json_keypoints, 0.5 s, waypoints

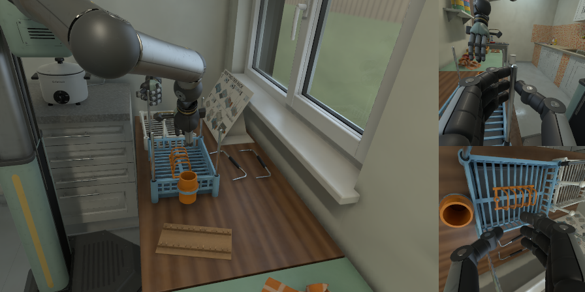R 421 -213 237, 10 46 -88, 1 89 47, 25, tips 0 -23 145, 23 21 146, 0 20 146, -23 21 146. L 341 74 273, -23 -97 -1, -97 23 -1, 5, tips 0 12 145, 23 -10 146, 0 -10 146, -23 -10 147. Base. Camera 204 -1043 689, 33 81 -49, 94 -34 8
{"right": {"points": [408.3, -268.4, 342.7, 420.5, -232.9, 226.5, 420.9, -193.0, 247.5], "thumb": [0.0, -22.5, 145.2], "index": [23.0, 21.0, 146.3], "middle": [0.0, 20.3, 146.3], "ring": [-23.0, 20.7, 146.4]}, "left": {"points": [368.6, 190.8, 273.9, 328.8, 77.0, 272.8, 353.0, 71.2, 273.1], "thumb": [0.0, 12.4, 144.6], "index": [23.0, -9.9, 146.5], "middle": [0.0, -10.1, 146.2], "ring": [-23.0, -9.8, 147.1]}, "base": [0.0, 0.0, 0.000]}

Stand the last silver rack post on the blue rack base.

{"right": {"points": [408.4, -268.3, 342.7, 420.7, -233.1, 226.3, 421.0, -192.4, 247.8], "thumb": [0.0, -23.7, 145.3], "index": [23.0, 21.4, 146.3], "middle": [0.0, 20.6, 146.4], "ring": [-23.0, 21.0, 146.5]}, "left": {"points": [368.1, 190.6, 251.3, 330.6, 76.2, 250.1, 350.1, 71.5, 250.3], "thumb": [0.0, -1.9, 138.2], "index": [23.0, -1.2, 142.8], "middle": [0.0, -2.7, 143.4], "ring": [-23.0, -0.5, 143.7]}}
